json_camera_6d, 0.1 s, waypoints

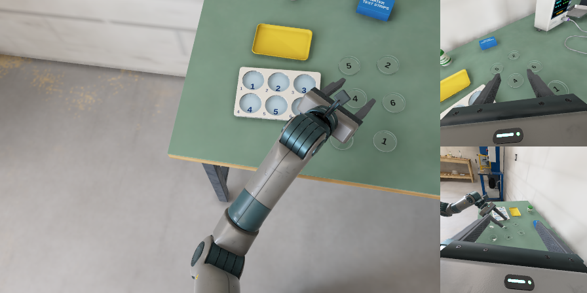R 553 -139 714, -77 -30 56, 51 -82 26, 128. L 320 -125 1000, 61 -41 68, 73 62 -29, 74. Camera 989, -10 -33 -94
{"right": {"position": [0.553, -0.139, 0.714], "rotation": [-0.385, -0.489, -0.783, 0.508, -0.820, 0.262], "gripper": 0.128}, "left": {"position": [0.320, -0.125, 1.000], "rotation": [0.300, -0.675, -0.674, 0.733, 0.615, -0.291], "gripper": 0.074}}

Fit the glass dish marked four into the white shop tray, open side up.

{"right": {"position": [0.554, -0.139, 0.714], "rotation": [-0.385, -0.487, -0.784, 0.508, -0.821, 0.261], "gripper": 0.128}, "left": {"position": [0.325, -0.125, 1.009], "rotation": [0.297, -0.675, -0.675, 0.734, 0.614, -0.290], "gripper": 0.074}}
